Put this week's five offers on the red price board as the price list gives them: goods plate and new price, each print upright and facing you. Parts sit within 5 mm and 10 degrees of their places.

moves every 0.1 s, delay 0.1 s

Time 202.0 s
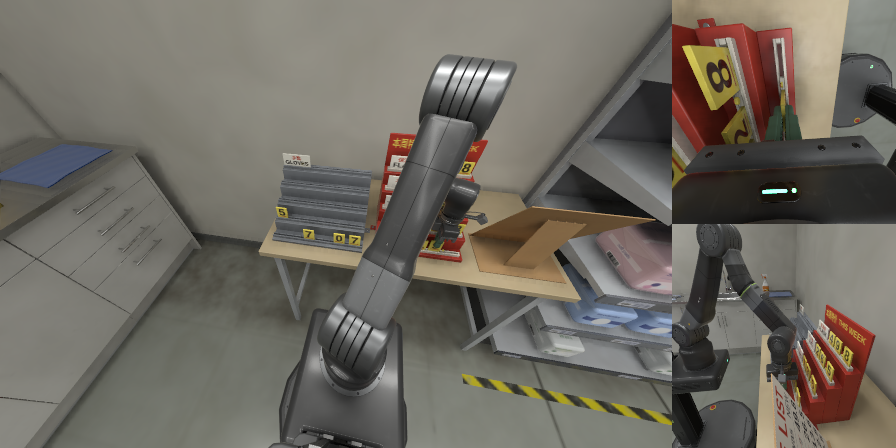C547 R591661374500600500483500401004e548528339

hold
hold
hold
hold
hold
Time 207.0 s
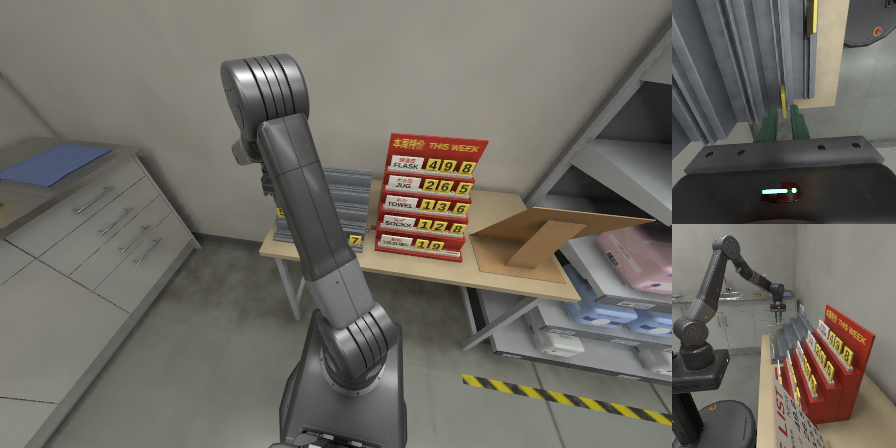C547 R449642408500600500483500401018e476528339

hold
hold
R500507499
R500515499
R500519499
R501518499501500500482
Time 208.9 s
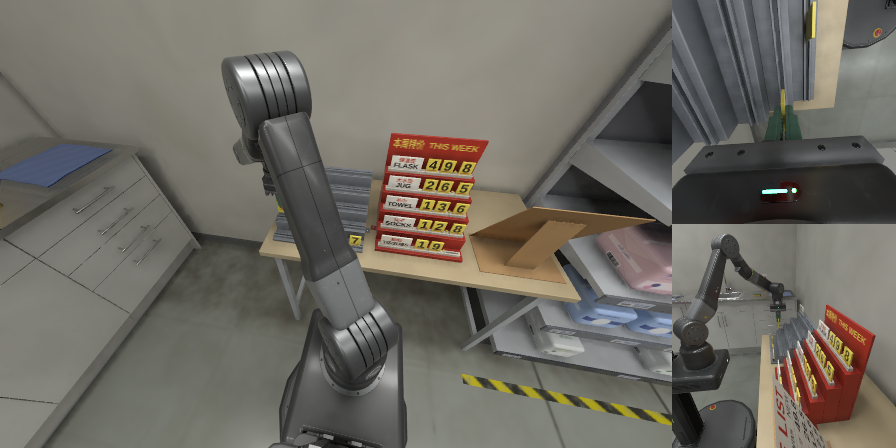C547 R453639407500600500483500401004e479525336

R541481490
R548486488
R551490487
R552493487
R553495487
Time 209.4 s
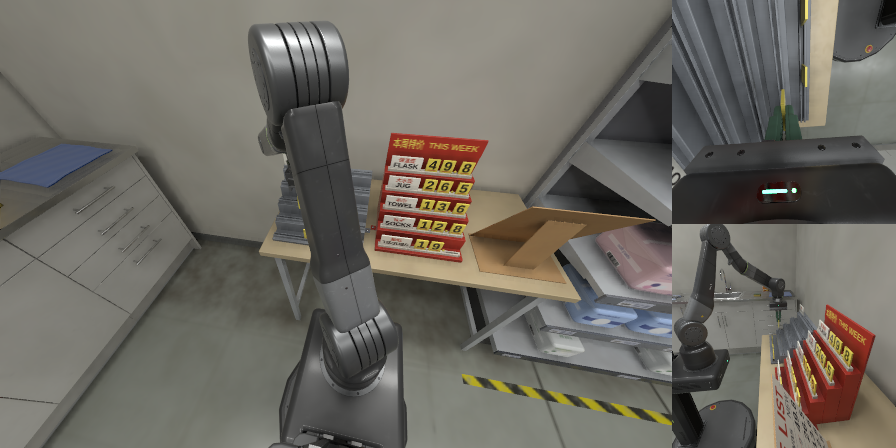C547 R477632401500600500483500401004e492517328

R553497487
R553498487
R552499487
R552501487
R553501488
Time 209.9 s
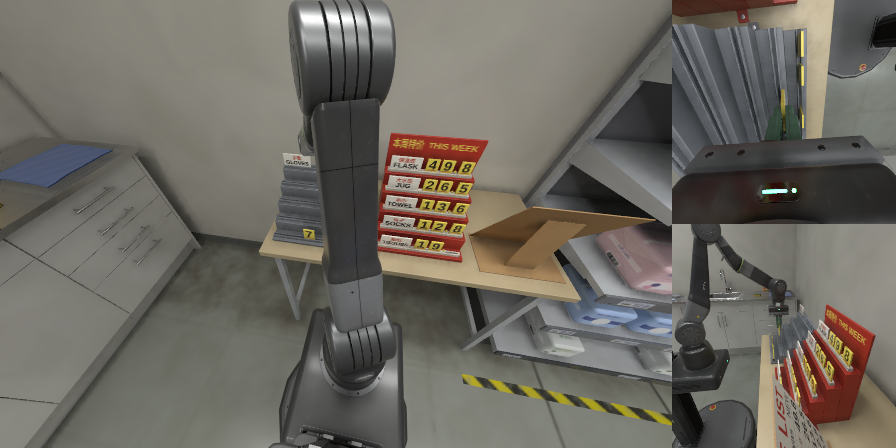C547 R505631395499600500483500401004e504514323

R553502487
R552502487
R552502487
R552502488
R552503488
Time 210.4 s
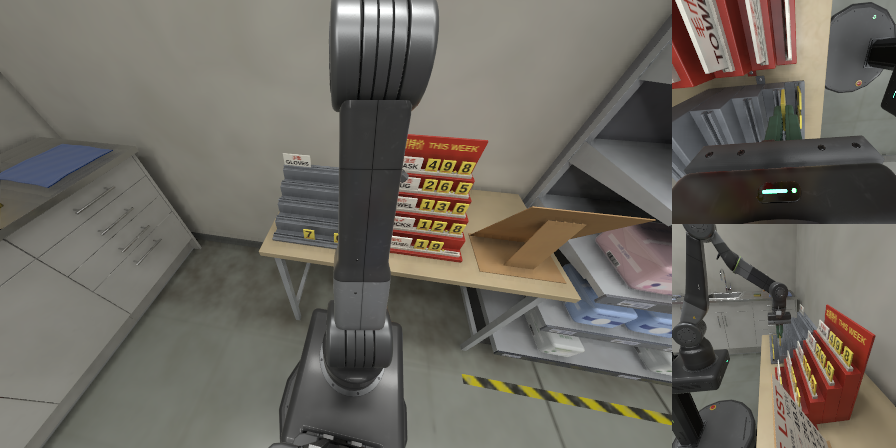C547 R534632388499600500483500401004e514513321

R552503487
R553503487
R553502488
R552502488
R552503488
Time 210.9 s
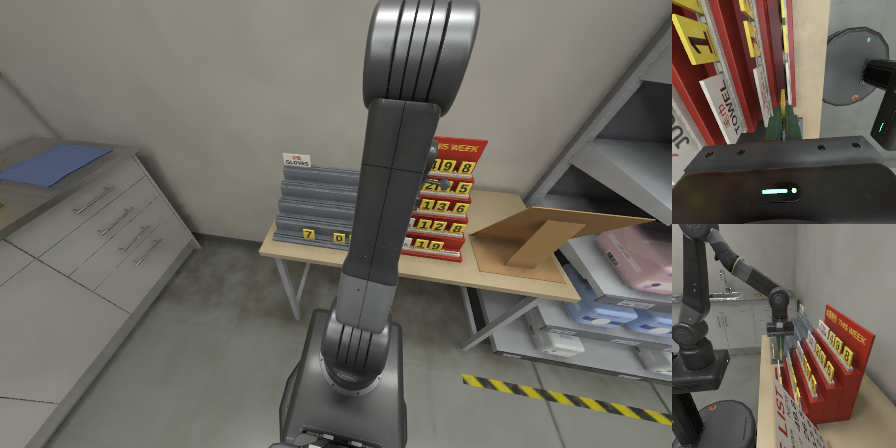C547 R562634382499600500483500401004e524514323

R552503488
R552502488
R552503487
R551503488
R548507489
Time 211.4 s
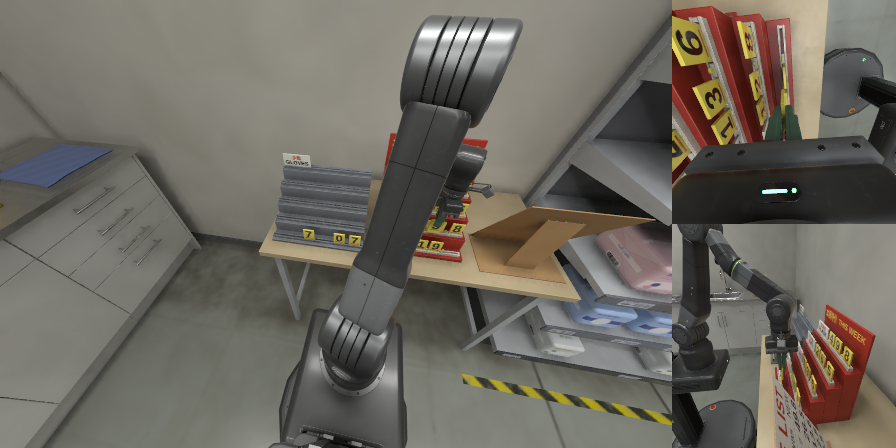C547 R590636375499600500483500401004e538518326

R543513490
R534522492
R525529494
R514532496
R507530497
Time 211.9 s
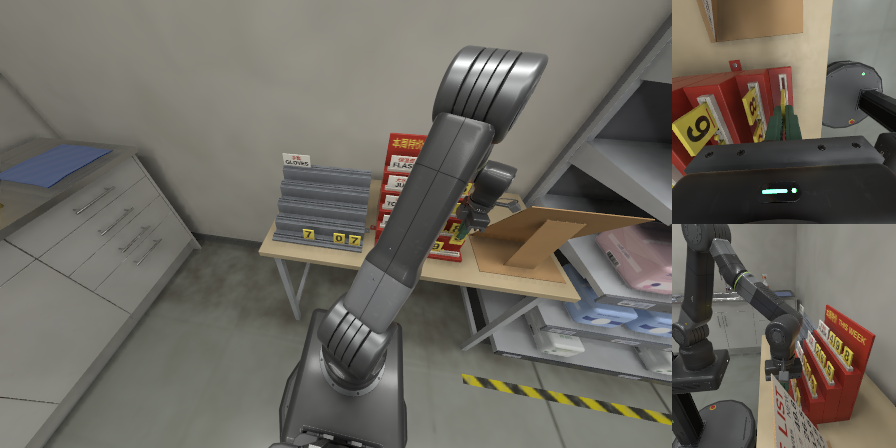C547 R607649371499600500483500401004e552526333

R502523499
R499515499
R498507499
hold
hold
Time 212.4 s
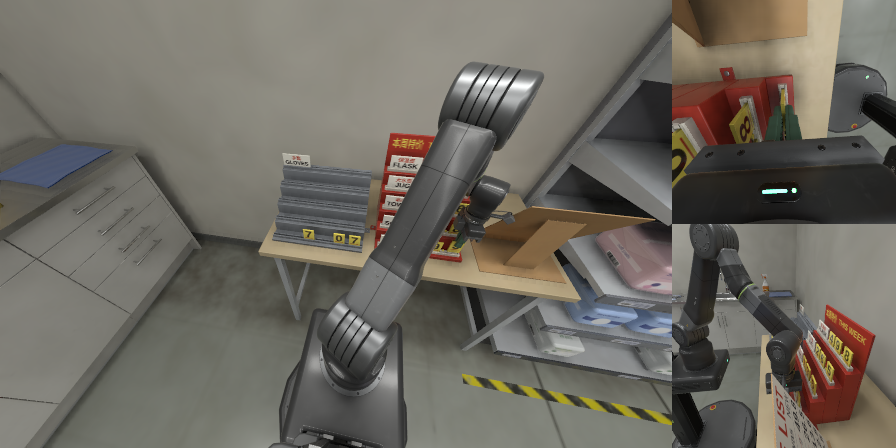C547 R608656371500600500483500401004e555530336

hold
hold
hold
R498499500
R497499500
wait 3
R500500499
R500501499
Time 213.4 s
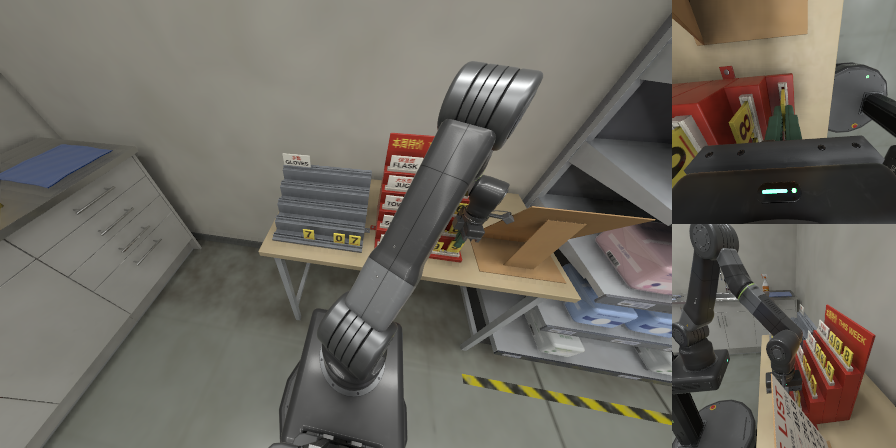C547 R607656371500600500483500401004e555530336

R500503500
R499504500
R499505499
R499505499
R499505499
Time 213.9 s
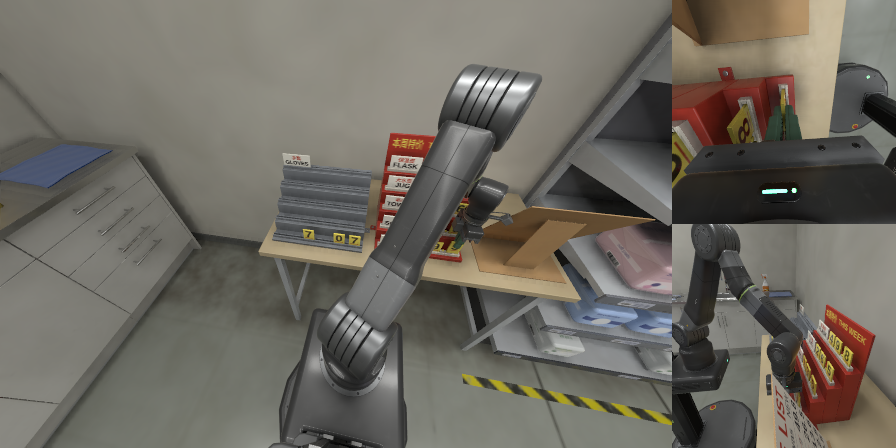C547 R607659371500600500483500401004e556531337

R499504499
R499503499500500500514
hold
hold
R499499499
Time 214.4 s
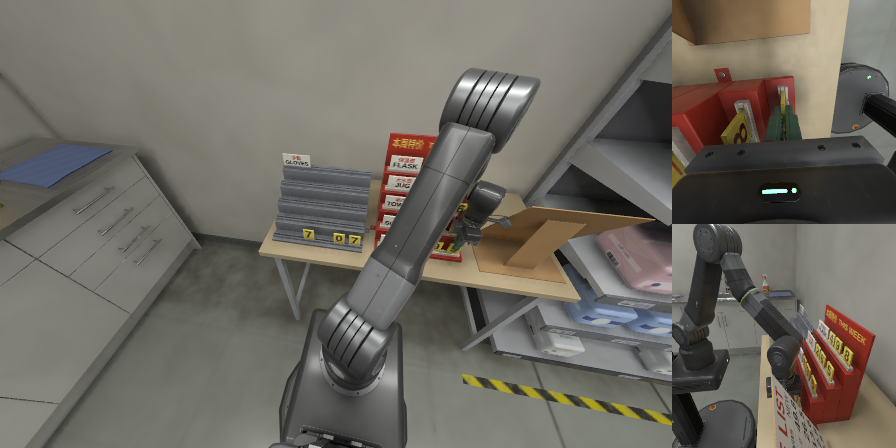C547 R607661371500600500483500401018e557532338

hold
hold
R499492499
R498482499
R497469497
R496460494
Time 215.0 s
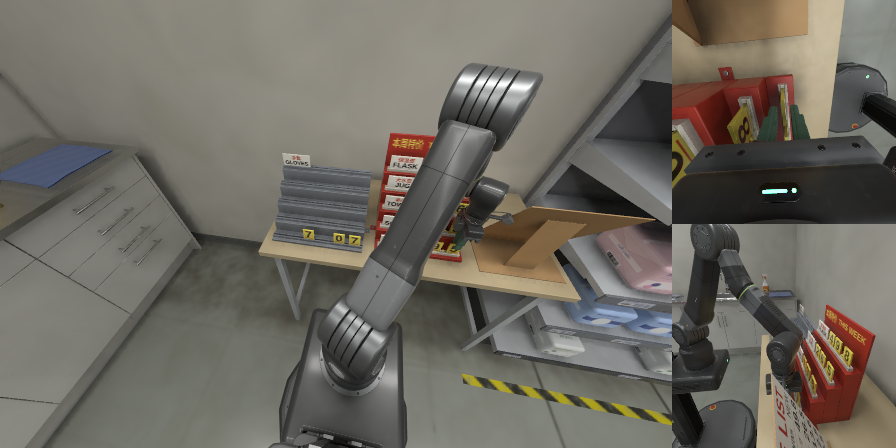C547 R607654371500600500483500401018e554528334

R492457487
R487458479
R482464469
R478471462500500500537
R475478458
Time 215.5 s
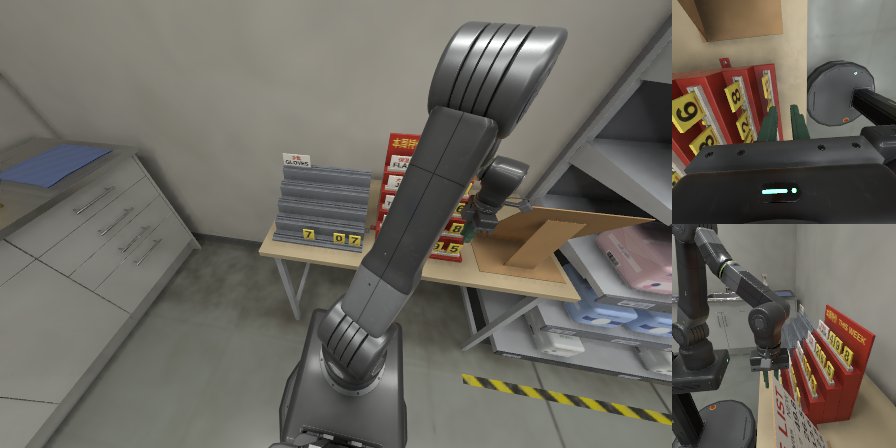C547 R600634358500600500483500401018e541516318

R475484459
R478489464
R483492470
R487495479
R491497486
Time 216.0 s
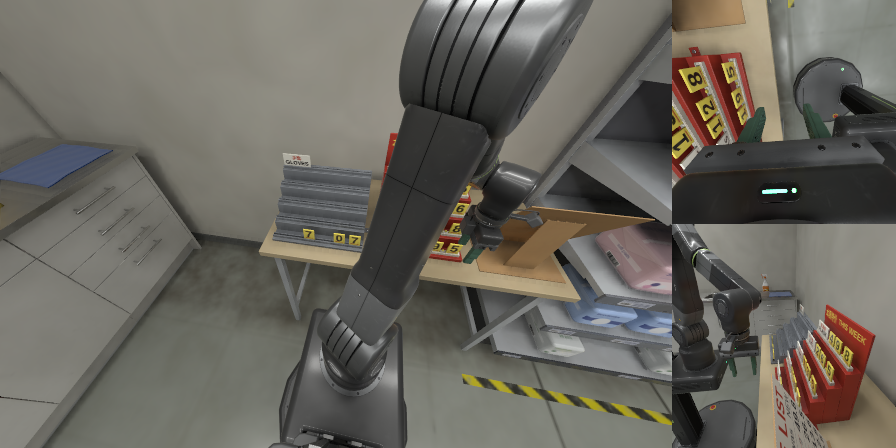C547 R590628341500600501483501401055e529510304

R496499493
hold
hold
hold
hold
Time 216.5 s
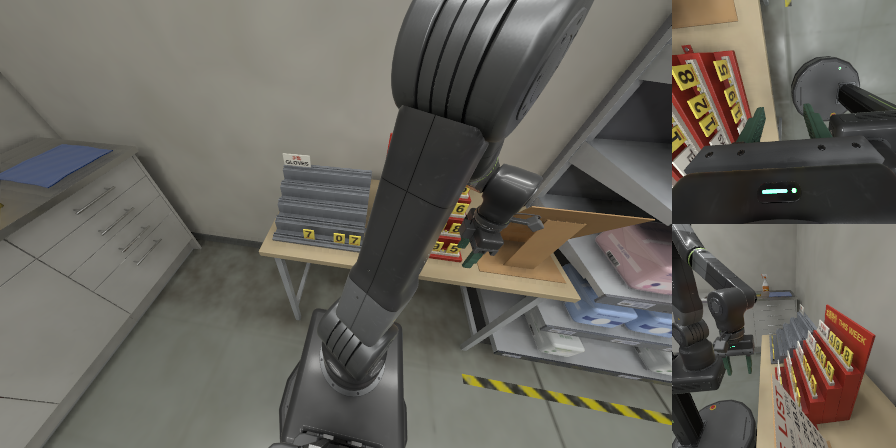C547 R589628339500600500483500401055e528509302

hold
hold
hold
hold
hold
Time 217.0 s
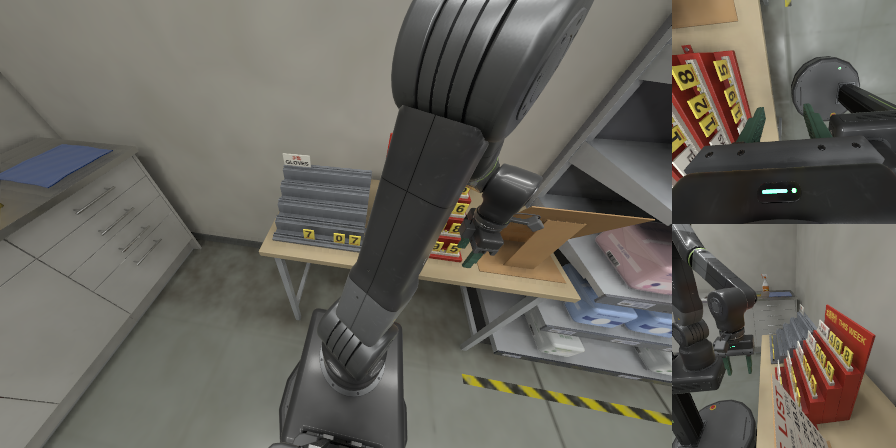C547 R589628339500600500483500401055e528509302

hold
